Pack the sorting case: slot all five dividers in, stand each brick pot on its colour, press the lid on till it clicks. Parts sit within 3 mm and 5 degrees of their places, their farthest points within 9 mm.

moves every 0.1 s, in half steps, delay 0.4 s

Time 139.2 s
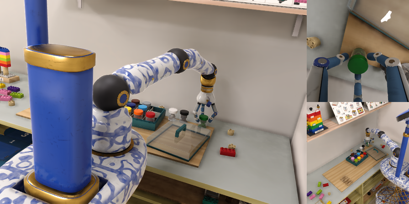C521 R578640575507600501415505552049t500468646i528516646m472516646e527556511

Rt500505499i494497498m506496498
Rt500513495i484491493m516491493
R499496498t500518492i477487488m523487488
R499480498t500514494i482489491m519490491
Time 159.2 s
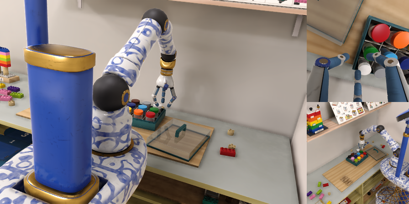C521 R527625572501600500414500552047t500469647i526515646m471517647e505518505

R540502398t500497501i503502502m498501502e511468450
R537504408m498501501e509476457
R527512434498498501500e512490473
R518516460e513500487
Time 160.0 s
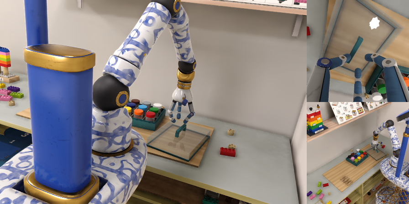C521 R543627533500600501414500550041t500471646i524514647m475514647e511506486

R503514503t500503500i498499500m502499500
R504526505t500504499i494496498m506496498
R504532505t500502500i498499500m502499500
R501530502t500504499i494497498m505497498
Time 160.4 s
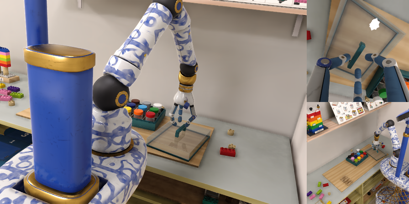C521 R543628531500600500414500550042t500471647i525514647m475515647e512506485

R500522500t500510496i487493494m512493494
R500512500t500503501i497498501m503498501
R500504500t500502501i500500502
Rt500496502i504502503m496502503
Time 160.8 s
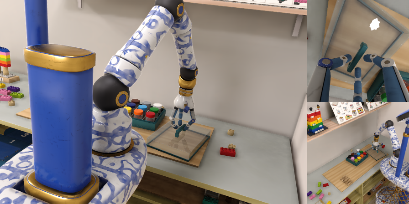C521 R544634532500600500414500550034t500474646i521512646m478513646e514509489

Rt500509497i490494495m510494495
Rt500513494i484490491m516491491
Rt500503501i498498501m502499501
Rt500496501i506502503m498500503
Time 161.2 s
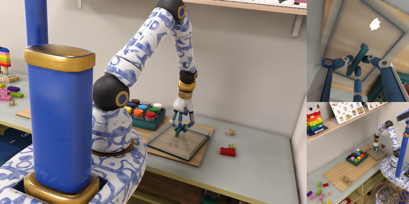C521 R544635532500600500414500550026t500478646i517510646m482510646e515510489

Rt500499501i504500503m495501503
Rt500508496i491493494m508494494
Rt500519491i479487486m519488486
R500498500t500522489i475485482m524485483
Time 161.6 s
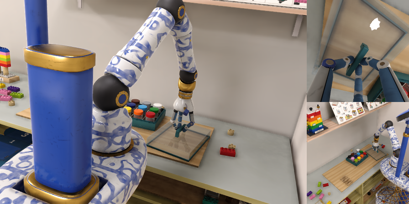C521 R544635532500600500414500550016t500480646i511508645m488509645e515510489

R500492500499500496500t500521489i482487487m517487488
R498486501497500492500i485487489m514487490
R496478501494500489500t500521488i486486489m513487490
R496468501492500488500
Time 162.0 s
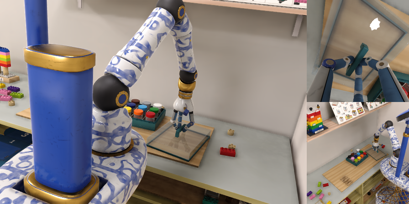C521 R544636532500600500414500550008t500482645i506507642m494507642e515510489

R499438503495500491500
R497414503t500520489i483487486m516488487
R489410512500508500500
R477424525500518500500
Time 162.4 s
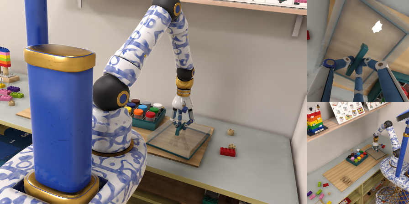C521 R544632532507600496414508550007t500482645i506506643m494506642e509508491

R464454539498528501500
R454482547498534501500
R452498552500538500500
R452502552500538500500
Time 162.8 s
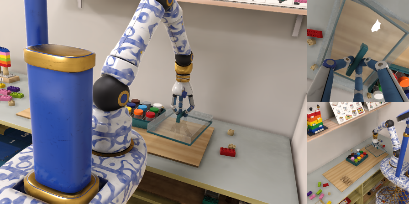C521 R541615535508600495417510555007t500482645i506506643m494506642e502501485

R451500550500538500500
R452500552500538500500
R452500552502538499500
R450500552502536499500
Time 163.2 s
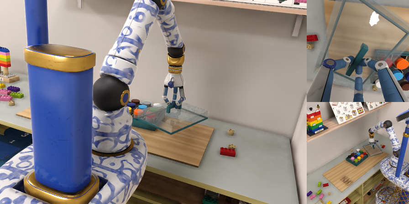C521 R531613545507600493435510575007t500482645i506506643m494506642e498503491

R451500550500536500500
R451500550500538500500
R452500552502538499500
R452498552502538499500
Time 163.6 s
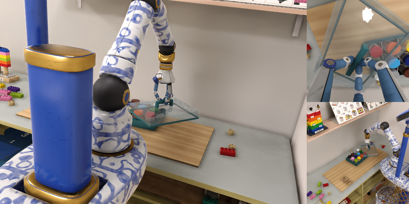C521 R521613556505600492457510590007t500482645i506506643m494506642e493506498

R451500550500538500500
R451500550500536500500
R452500552502536499500
R451498550502538499500
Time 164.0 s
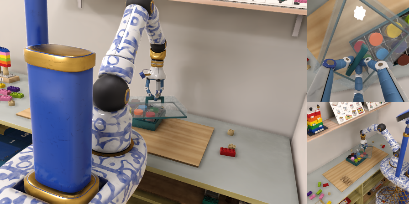C521 R510613567503600491484510598007t500482645i506506643m494506642e488511504

R454500547500536500500
R459500543501532502500
R469500533503524501500
R480498521502516499500
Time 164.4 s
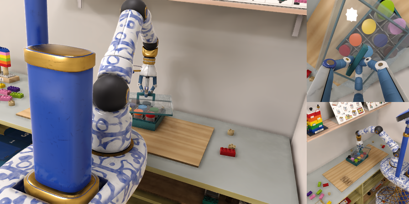C521 R500614577501600490511509599007t500482645i506506643m494506642e483518511

R489496510500508500500
R497498503
hold
hold
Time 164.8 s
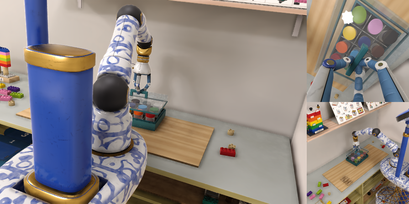C521 R493614585499600491529509595007t500482645i506506643m494506642e480523515

R501512497504498501500
R504528494509498501500
R504536494
R501532497
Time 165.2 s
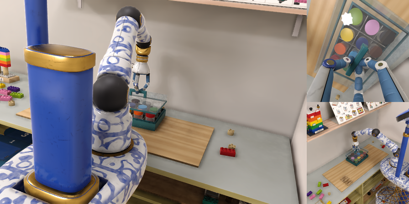C521 R492614585498600491530509595007t500482645i506506643m494506642e480524516

R498520501
R500506500
hold
hold
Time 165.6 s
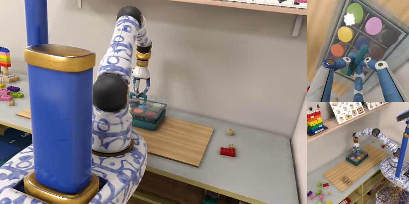C521 R493621585498600494529506595007t500482645i506506643m494506642e481524516

hold
hold
hold
R497496499
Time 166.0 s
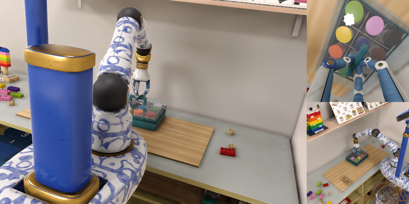C521 R493622585498600494529506595007t500482645i506506643m494506642e481524516

hold
R500496500
hold
hold
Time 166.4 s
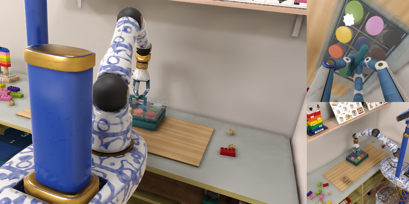C521 R493622585498600494529506595007t500482645i506506643m494506642e481524516

R499500498
R500504500500502500500
R500506500
R500506500
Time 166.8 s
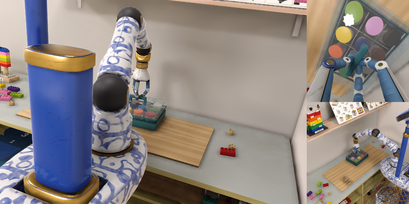C521 R493622585498600494529506595007t500482645i506506643m494506642e481524516

R500508500
R500508500
hold
hold
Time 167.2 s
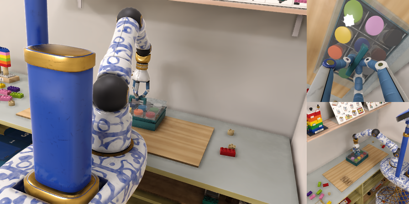C521 R493624585498600494530506595007t500482645i506506643m494506642e481525517

hold
R500504500
R500512500
R500516500
R500520500
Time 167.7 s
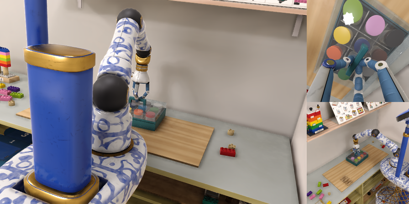C521 R493625585498600495530506595007t500482645i506506643m494506642e481526517

R502524499498500501500
R502528499
R499528498
hold
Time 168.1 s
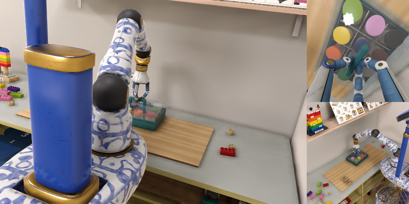C521 R493626585498600495530506595006t500482645i505506642m495506641e481526517

R500514500
R502502499
R502494499
R502488499
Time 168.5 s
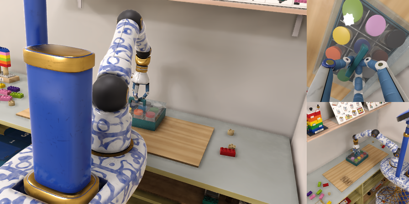C521 R492626585497600494530506595006t500482645i505506642m495506641e481527518

hold
R500490500
hold
hold
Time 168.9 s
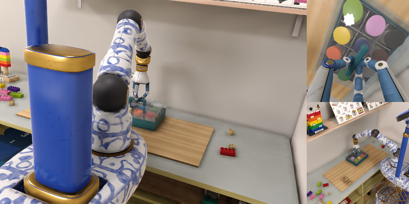C521 R493625585497600494530507595007t500482645i505506642m495506641e481526517

R502496499t500511495i491493493m508494494
R502498499t500501500i499500500m501500500
Rt500499500i501501500m499500500
Rt500499500i501501500m499501500
Rt500499499i502501499m498501499
R499498498t500498499m498501499
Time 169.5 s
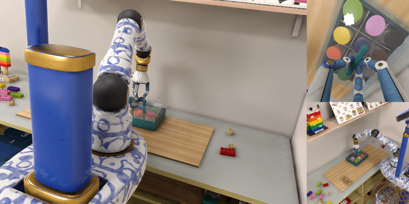C521 R493625585497600494530506595008t500481646i506506643m494506642e481526517

R499484498t500491500i512506502m488505503
R499466498t500485500i519509503m481509504
R499450496t500484501i522510503m478510504
R498442488t500490500i516507502
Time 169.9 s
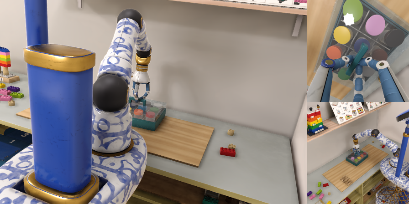C521 R493625585497600494530506595013t500479646i508508643m492508642e481526517

R493448458t500496500m490504501e485448461
R488458426
R486468406i502501500
R486472401
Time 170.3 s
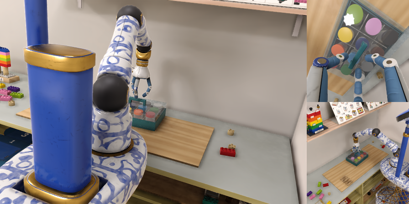C521 R493616584497600494530506595053t500462646i528517646m472517646e481521514

R486474401
R486474401
R486476408
R488478418
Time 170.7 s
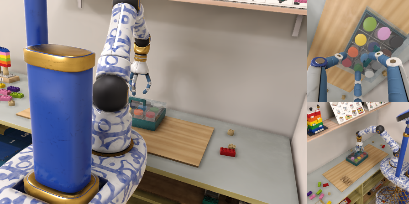C521 R490608566497600495530506595059t500462646i532519646m468518646e477506500

R491484435
R494490456
R497494478
hold
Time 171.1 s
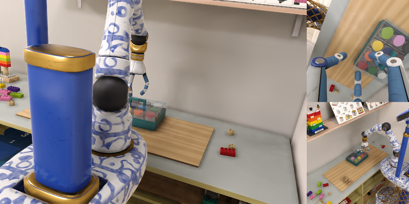C521 R487603547497600495530506595060t500462646i532519646m468518646e476496484

hold
hold
hold
hold
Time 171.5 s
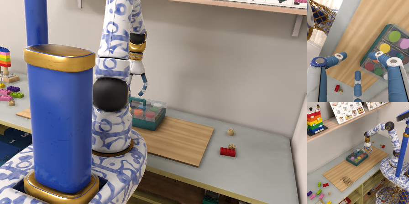C521 R486602541497600494530506595060t500462646i532519646m468518646e476493479

R500500500
hold
hold
hold
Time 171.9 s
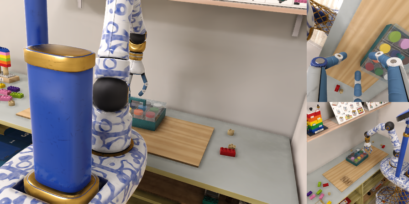C521 R486602542497600494530507595060t500462646i532519646m468518646e476493479

hold
hold
hold
hold
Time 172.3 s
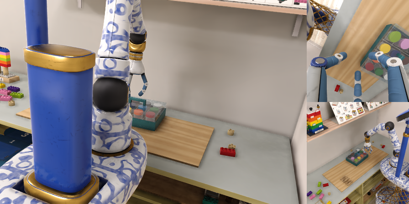C521 R486602542497600494530507595060t500462646i532519646m468518646e476493479

done
